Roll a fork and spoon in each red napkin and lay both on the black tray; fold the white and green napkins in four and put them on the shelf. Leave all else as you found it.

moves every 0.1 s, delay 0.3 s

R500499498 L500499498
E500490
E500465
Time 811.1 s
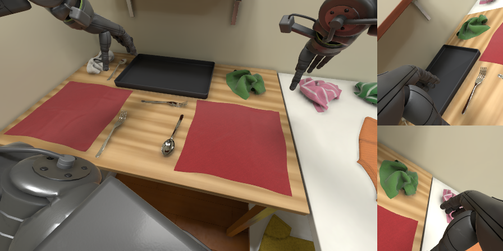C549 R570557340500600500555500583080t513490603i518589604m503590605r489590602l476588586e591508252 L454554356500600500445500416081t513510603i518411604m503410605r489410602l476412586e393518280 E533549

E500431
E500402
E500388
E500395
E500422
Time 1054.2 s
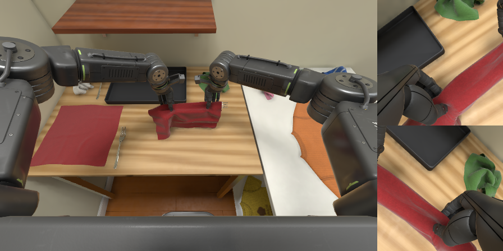C557 R521629355495587451493549587000t514542601i516551606m504549604r489545603l476547592e581564307 L484629353516586452503451413002t510465602i516453604m503449605r489449603l477454592e423549309 E500557

hold
hold
hold
R501499498
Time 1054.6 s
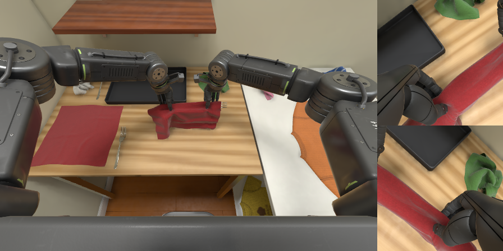C557 R520629355494586450494550586000t514542601i516551606m504549604r489545603l476547592e580564307 L483629354515586451503450413002t510465602i516453604m503449605r489449603l477454592e423549309 E500557

hold
hold
R501499499
hold
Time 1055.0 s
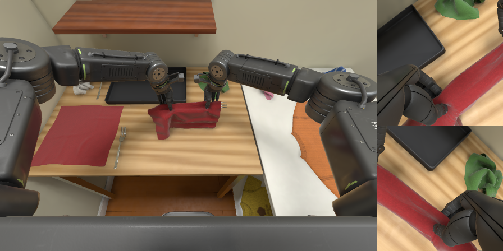C557 R520629355495586450494550587000t514542601i516551606m504549604r489545603l476547592e580564307 L483629354515586451503450413002t510465602i516453604m503449605r489449603l477454592e424549309 E500557

hold
hold
hold
R500498505502501500500 L500499505502500500500
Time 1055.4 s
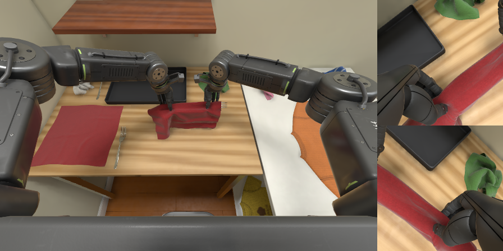C557 R520629355494586450494550587000t514542601i516551606m504549604r489545603l476547592e581564307 L483629354515586451503450413002t510465602i516453604m503449605r489449603l477454592e424549309 E500557

R501498511505501500500 L500498512505500501500
R501497519508501500500 L500497520508500501500
R500497524510502500500 L500497525510500501500
R500496526511502500500 L500496527511501500500
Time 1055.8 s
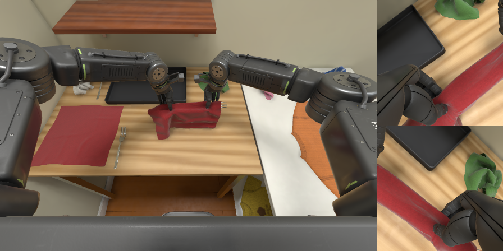C557 R521629356494587451494549587000t514542601i516551606m504549604r489545603l476547592e580564307 L483629355515586452503451413002t510465602i516453604m503449605r489449603l477454592e424549310 E500557

R500496525511502501500 L500497527511501500500
R500496520510501501500 L500497522510500500500
R500497515508501500500 L500498515507500500500
R500500506504501500500 L500500506
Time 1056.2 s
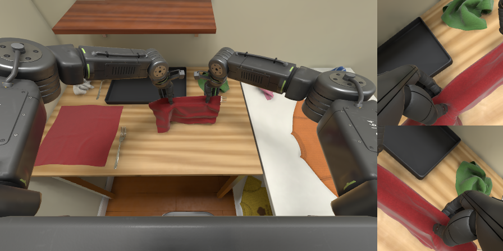C557 R521628365493592461496539592000t514542601i516551606m504549604r489545603l476547592e578564308 L483628364515591462502461408002t510465602i516453604m503449605r489449603l477454592e426550310 E500557

R500504499501501500500 L500503499
R500509492498500500500 L500509493498499501500e505504501
R500513488496500500500 L500514489496499501500e505507501
R500517485495500500500e497507500 L500518486495499500500e504509501
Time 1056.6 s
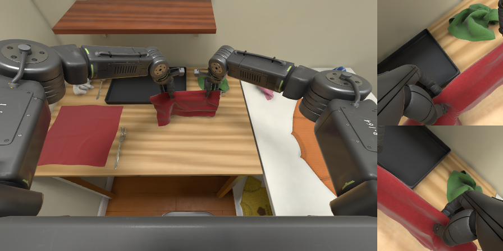C557 R521628370493594468497532595000t514542601i516551606m504549604r489545603l476547592e577565308 L484628369515594469502468405002t510465602i516453604m503449605r489449603l477454592e427551310 E500557

R500520483494500500500e497508499 L500520484494500500500e502512501
R500521482493500500500 L499522482493500500500e503513500
R500522481493500500500 L499522481492500500500
R500521481493500499500 L500521481492500500500
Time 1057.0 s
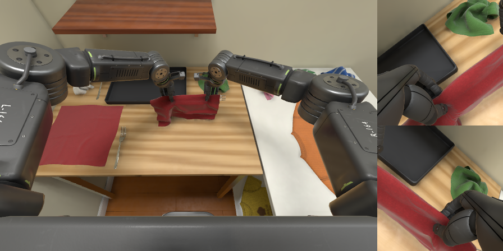C557 R521633366492593464497536593000t514542601i516551606m504549604r489545603l476547592e577567307 L484633366515592465502464407002t510465602i516453604m503449605r489449603l477454592e428553310 E500557

R500520481493500499500 L500519481493500500500
R500517482492500499500 L500517482493499500500
R500516482492500500500 L500516482492499500500
R500514482492500500500 L500515483492500500500
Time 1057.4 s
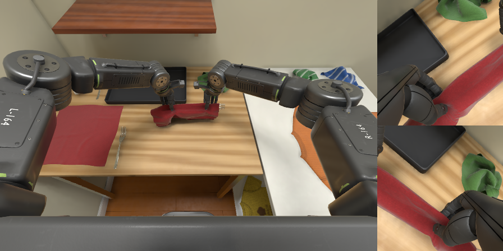C557 R521641360493590456497544590000t514542601i516551606m504549604r489545603l476547592e577570307 L484640360515589456502456410002t510465602i516453604m503449605r489449603l477454592e428557310 E500557

R500514482491500500500 L500514482491500500500
R500513482491500500500 L500513482491500500500
R500512483491500500500 L500513482491500500500
R500511483491500500500 L500512484491500500500
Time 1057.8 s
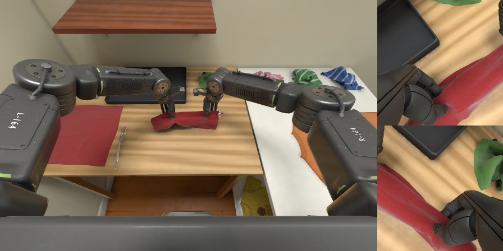C557 R521646355493586449497551586000t514542601i516551606m504549604r489545603l476547592e576573306 L484646354515585449502449414002t510465602i516453604m503449605r489449603l477454592e429560310 E500557

R500510484491500499500 L500510484492500500500
R500509485492500499500 L500509485492499500500
R500508485493500499500 L499508485493499501500
R500507486493500500500 L499507486493499501500
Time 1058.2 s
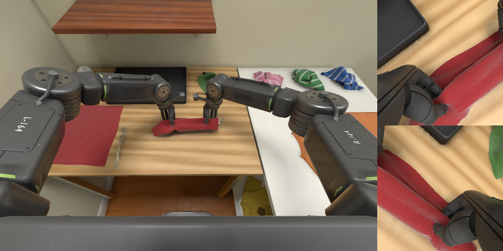C557 R521651348493578438497562579000t514542601i516551606m504549604r489545603l476547592e574577305 L484651348515578439501438421002t510465602i516453604m503449605r489449603l477454592e429565309 E500557

R500506487493500500500 L500506487493500501500
R500506487493500500500e494501501 L500506488493500500500
R500505488494500500500e494499502 L500506489494500500500e506506500
R500504490496500500500e494497503 L500505490495500500500e505504500
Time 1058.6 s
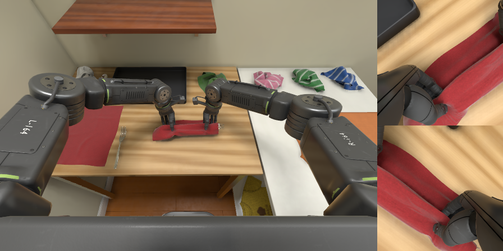C557 R521654343494572431498569573000t514542601i516551606m504549604r489545603l476547592e573579305 L484654343515572433502432427002t510465602i516453604m503449605r489449603l477454592e430568309 E500557

R500502492497500500500e496498502 L500503492496500500500
Re495499502
R500500497499500500500 L500500497
hold
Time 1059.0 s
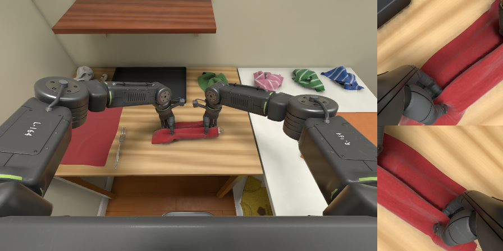C557 R520656340493568427498573568000t514542601i516551606m504549604r489545603l476547592e572578305 L484655340515568428502427432002t510465602i516453604m503449605r489449603l477454592e431569309 E500557

hold
hold
hold
hold
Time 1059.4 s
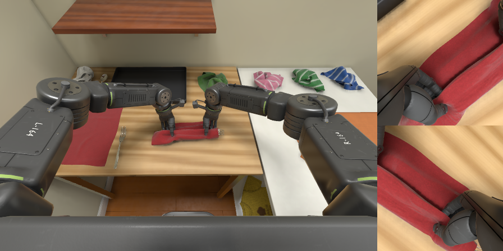C557 R520656339494567426498574567000t514542601i516551606m504549604r489545603l476547592e572578305 L484656339516566427501425433002t510465602i516453604m503449605r489449603l477454592e431570309 E500557

hold
L500499498
hold
hold
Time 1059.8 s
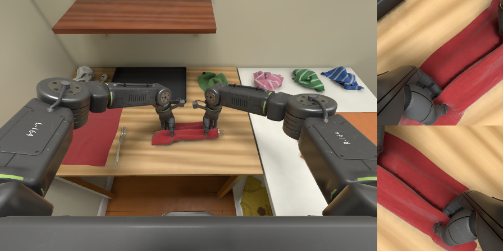C557 R520656339494567426498574567000t514542601i516551606m504549604r489545603l476547592e572578305 L484656338516566427501425433002t510465602i516453604m503449605r489449603l477454592e431570308 E500557

hold
R500498498t502515492i500483494
Rt502513493i501484494m500496498 L500498498t506477489i500512495m501508497
R500497497t501507497i501487496m500497499r500501500l500501500 Lt505483493i501509497m501506498r500504498l500498500
R500497497t500495501i501494498m500500501r500504500l500504500 L500497497t504497499i501501500m500502499r500501499l500495500
R500497497t498484503i499502499m500505501r501508499l500507500 L500497497t503509502i501494501m500497500r500496499l501493500
R500497496t498486504i499500500m500503501r500505500l500505500 L500496496i500496501m500499500r500498500l500494500
R500496496t499483503i500507500m500507501r500508500l501507500 Lt502515502i500490501m500493500r500493500l500492500
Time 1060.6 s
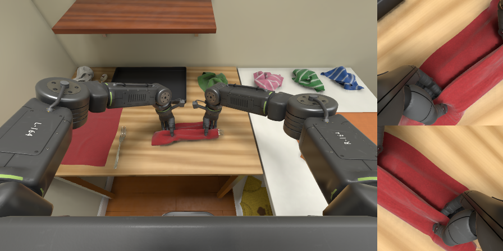C557 R520656338494567426498574567000t515542601i518551606m504548604r489545603l476547592e572578305 L484656338516566427501425433002t510465603i516452604m503449605r489450603l477453592e431570308 E500557

R501496496t500494501i500503500m500502500r500503500l501503500 L500496496t501505501i500497500m500498500r500498500l500497500
R501496497t500492500i500507500m500508500r500507500l500508500 L500496497t500507500i500493500m500494500r500494500l500493500
R500496497t500500499i500501500m500501500r500501500l500502500 L500496497t500501500i500499500m500499500r500498500l500498500
R500495497t500495500i500505500m500506500r500506500l500506500 L500496498500501500500t500506500i500494500m500494500r500493500l500493500
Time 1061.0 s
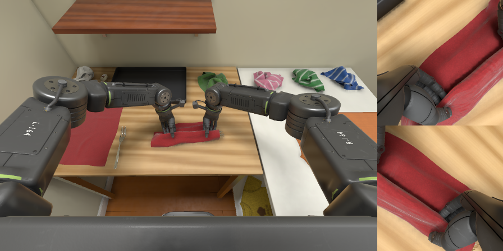C557 R520655338494567426498574567016t513525605i517554605m503554606r489554602l477555592e574577305 L484655337515566427502426433019t513476605i517445606m503445605r489445602l477444592e430569309 E500557

R500495498t500498500i500501500m500501500r500502500l500502500e498494503 L500496498t500501500i500499500m500499500r500498500l500498500
R500495500t500493500i500506500m500505499r500506500l500506500 L500495500501500500500t500505500i500495500m500495500r500495500l500494500
R500495503501499499500t500498500i500501500m500500499r500501500l500502500 L500495502t500501500i500499500m500499500r500499500l500499500
R500494506t500495500i500504500m500504500r500504500l500504500 L500495505502500500500t500504500i500496500m500496500r500496500l500496500
